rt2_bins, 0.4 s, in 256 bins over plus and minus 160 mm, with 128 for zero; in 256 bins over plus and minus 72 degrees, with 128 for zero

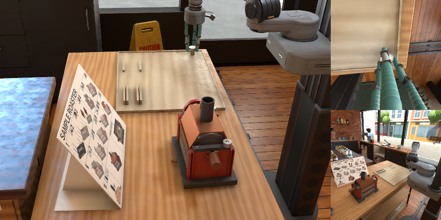R 390 -433 50, 0 0 -100, 63 -77 0, 38. Base. Camera 741 1409 877, -10 -83 -54, -99 11 2

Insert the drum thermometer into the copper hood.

0 128 128 132 128 128 128 198 128 128 128
